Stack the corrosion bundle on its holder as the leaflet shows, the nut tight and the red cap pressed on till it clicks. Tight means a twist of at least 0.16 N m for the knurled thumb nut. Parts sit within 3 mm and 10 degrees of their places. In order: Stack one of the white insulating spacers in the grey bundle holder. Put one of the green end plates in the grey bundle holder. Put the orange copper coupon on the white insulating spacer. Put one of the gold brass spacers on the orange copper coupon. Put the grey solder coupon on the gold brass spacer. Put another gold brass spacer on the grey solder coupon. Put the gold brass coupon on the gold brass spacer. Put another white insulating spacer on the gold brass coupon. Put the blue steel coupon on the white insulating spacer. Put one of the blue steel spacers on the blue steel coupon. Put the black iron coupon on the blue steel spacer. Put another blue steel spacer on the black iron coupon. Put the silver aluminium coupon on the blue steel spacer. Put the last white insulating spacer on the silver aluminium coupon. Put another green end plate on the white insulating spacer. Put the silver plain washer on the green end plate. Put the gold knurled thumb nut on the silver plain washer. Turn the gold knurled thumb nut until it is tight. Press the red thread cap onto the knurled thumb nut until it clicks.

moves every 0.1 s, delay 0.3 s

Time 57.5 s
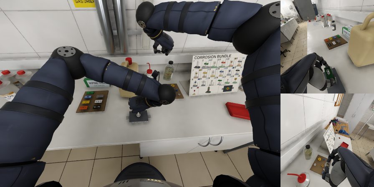C547 R532556382497593537600500508005t517532606i518560608m506544565r490542558l478541553e569512310 L499605328501592540600496506026t516482624i515427625m506456565r490458558l479459553e451536316

L500526500500500501500e502525499
L500520500e502522499
L500516499e500515499
L500512499e500512499
L500505500
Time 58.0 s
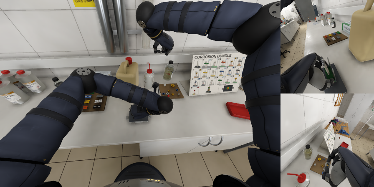C547 R532556382497593537600500508005t517532606i518560608m506544565r490542558l478541553e568512310 L499620328497592539600500507026t516482624i515427625m506456565r490458558l479459553e453555317

Lt499499500i500499500m500500502r499500501l500500501
Lt499504500i500493500m500500506r500500502l501502503
L500500500t500508500i500489500m500500506r500501506l500502506
Lt500508500m500500506
Lr500501505l500500503
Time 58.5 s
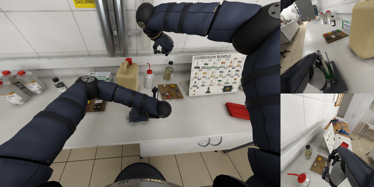C547 R532556382497593537600500508005t517532606i518560608m506544565r490542558l478541553e569513310 L499626328497592539600500507026t516482624i515427625m506456566r490458559l479459553e453560316

Lr500500502
Lr500500501
hold
hold
hold
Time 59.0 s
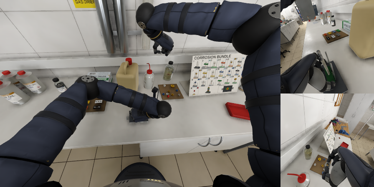C547 R532556382497593537600500508005t517532606i518560608m506544565r490542558l478541553e569513310 L499626328497592539600500507039t515491624i515416625m506456574r490460566l479461559e453560316

R497503495 L500499492
R494508488 L499497483t500499500e501495501
R489514480 L492496478e498493501
R485518473 L481495478e487489502
R481522467e499495498 L466496483e478476502
R479526463e494492497 L453497489e472462501
R479526462e492496499 L446497495e467456498
